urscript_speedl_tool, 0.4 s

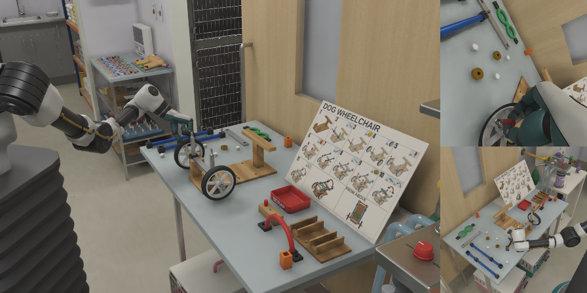R -157 636 1417, 18 92 -36, 90 -1 43, 1, tips 16 35 124, 16 57 125, 7 45 63, -10 43 56, -22 42 51. Base. Camera 734, -2 42 91, 100 5 0

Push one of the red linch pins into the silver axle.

speedl(in_tool([0.008, 0.000, 0.016, 0.00, 0.00, 0.00]), a=5)
rq_move(255)
set_thumb([0.000, 0.000, 0.000])
set_index([0.000, 0.000, 0.000])
set_middle([0.000, 0.000, 0.000])
set_ring([0.000, 0.000, 0.000])
set_little([0.000, 0.000, 0.000])
set_base([0.000, 0.000, 0.000])
